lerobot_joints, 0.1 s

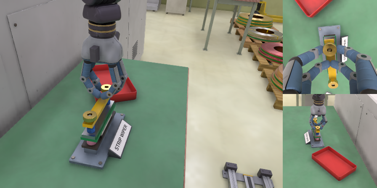R joints 32 26 108 1 46 151, 746 -277 124, 1 1 -100, -100 7 -1, 24, tips 18 -20 147, 18 20 146, -18 7 142, -18 -6 142. Torso joints 340. Base. Camera 578 185 433, 12 -83 -54, -98 -19 6
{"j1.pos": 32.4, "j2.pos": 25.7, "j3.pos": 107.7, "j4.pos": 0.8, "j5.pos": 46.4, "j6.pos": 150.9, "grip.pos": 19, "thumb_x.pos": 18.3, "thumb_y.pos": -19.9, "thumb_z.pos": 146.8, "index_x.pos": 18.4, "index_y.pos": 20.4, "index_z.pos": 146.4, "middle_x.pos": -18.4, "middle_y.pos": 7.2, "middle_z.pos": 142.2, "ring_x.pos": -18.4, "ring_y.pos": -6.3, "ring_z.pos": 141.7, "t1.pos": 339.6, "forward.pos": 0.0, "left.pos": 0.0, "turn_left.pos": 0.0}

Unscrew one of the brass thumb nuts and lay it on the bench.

{"j1.pos": 32.9, "j2.pos": 24.9, "j3.pos": 108.9, "j4.pos": 0.3, "j5.pos": 45.8, "j6.pos": 122.4, "grip.pos": 8, "thumb_x.pos": 18.3, "thumb_y.pos": -10.8, "thumb_z.pos": 143.7, "index_x.pos": 18.4, "index_y.pos": 7.5, "index_z.pos": 142.5, "middle_x.pos": -18.4, "middle_y.pos": 10.2, "middle_z.pos": 143.2, "ring_x.pos": -18.4, "ring_y.pos": -8.9, "ring_z.pos": 142.8, "t1.pos": 339.7, "forward.pos": 0.0, "left.pos": 0.0, "turn_left.pos": 0.0}
